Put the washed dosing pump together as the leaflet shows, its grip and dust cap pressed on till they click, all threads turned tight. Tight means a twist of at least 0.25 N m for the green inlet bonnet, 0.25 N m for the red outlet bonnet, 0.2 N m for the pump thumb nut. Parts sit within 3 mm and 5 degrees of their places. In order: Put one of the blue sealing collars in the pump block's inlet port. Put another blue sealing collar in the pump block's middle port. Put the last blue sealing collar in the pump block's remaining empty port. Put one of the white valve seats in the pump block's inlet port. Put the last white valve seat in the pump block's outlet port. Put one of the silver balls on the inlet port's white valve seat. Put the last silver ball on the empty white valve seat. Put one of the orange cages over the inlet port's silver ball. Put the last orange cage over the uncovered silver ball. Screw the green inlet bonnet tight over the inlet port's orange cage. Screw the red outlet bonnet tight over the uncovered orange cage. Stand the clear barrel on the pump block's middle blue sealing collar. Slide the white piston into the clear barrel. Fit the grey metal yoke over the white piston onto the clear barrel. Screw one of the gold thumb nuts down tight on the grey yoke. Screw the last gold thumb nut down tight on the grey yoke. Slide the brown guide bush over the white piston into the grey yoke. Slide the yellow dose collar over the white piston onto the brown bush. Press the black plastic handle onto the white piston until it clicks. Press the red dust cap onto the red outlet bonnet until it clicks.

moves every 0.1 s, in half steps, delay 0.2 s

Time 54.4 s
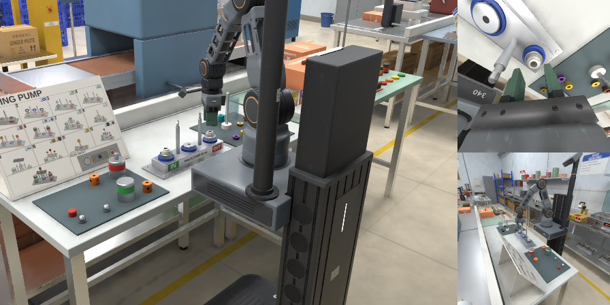C525 R491650645498600500478499598037e524540592

R474416459
R456452430499496498500
R439480407497492500500
R432496395497490500500
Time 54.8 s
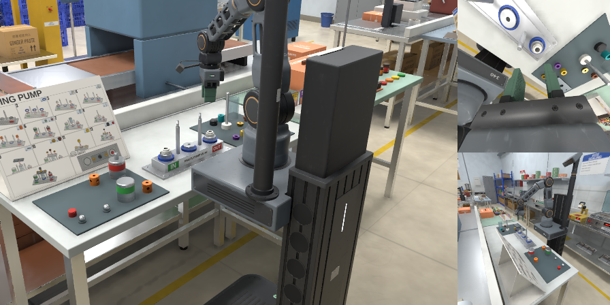C525 R487631639498600501478499598034e531537579

R431500391500490500500
R431502391500490500500
R430502390498488501500
R427502389497488500500
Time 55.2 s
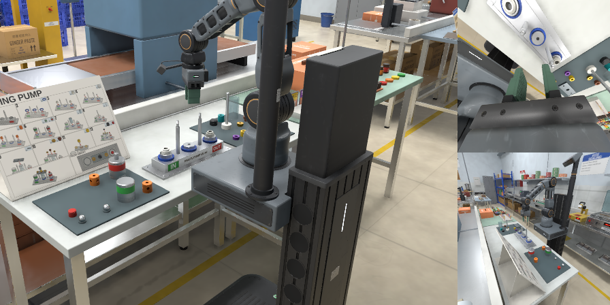C525 R473629616499600501471499596031e534537575

R428502391497490500500
R430502390498494501500
R427502386498496501500
R427504386
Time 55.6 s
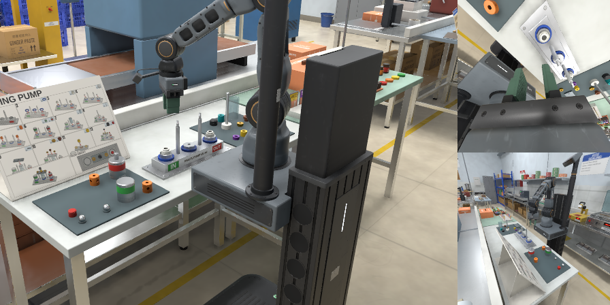C525 R458629593499600500463499593031e529537576

R430512390
R430532390497504500500
R431554391499508498500
R434574399500510500500
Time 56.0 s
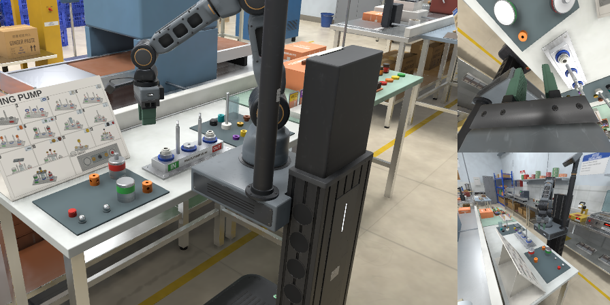C525 R441632566499600500463499593031e514540572

R438588403498510501500
R442596411498510501500
R447600420498510501500
R462602438498510501500
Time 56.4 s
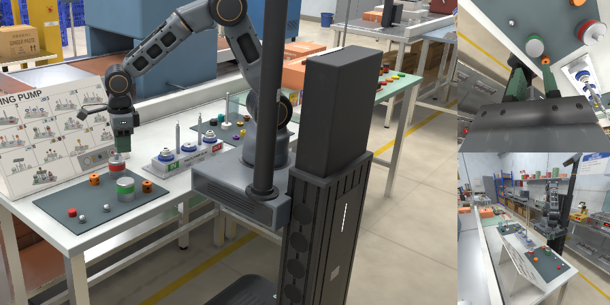C525 R429647548500600501469499595031e494550563

R477596462
R489574483
R498548494498502501500
R502524499
